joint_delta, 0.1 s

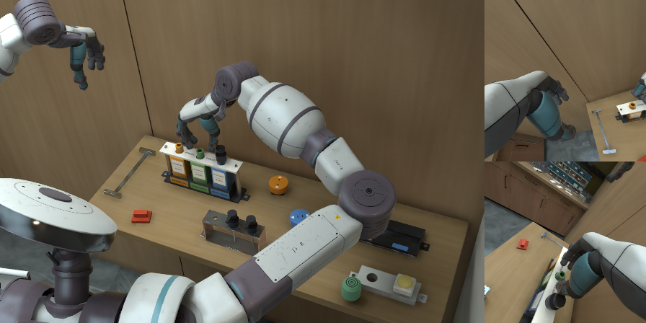R joints -47 132 97 100 112 -67 -24, 735 -95 168, -1 0 -100, 24 97 0, 39, tips 22 29 153, 34 88 154, 9 88 154. L joints 154 48 -82 103 84 -92 55, 741 178 375, 0 0 -100, -100 0 0, 64, tips 21 -16 153, 34 -100 155, 9 -100 155. Torso joints 276. Camera -487 -535 1301, 70 19 -68, 20 -98 -7

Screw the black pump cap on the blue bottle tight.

R499503498472508494473499t499501500i500500500m500501500 L500500500500500500500501t500500500i500500500m500500500
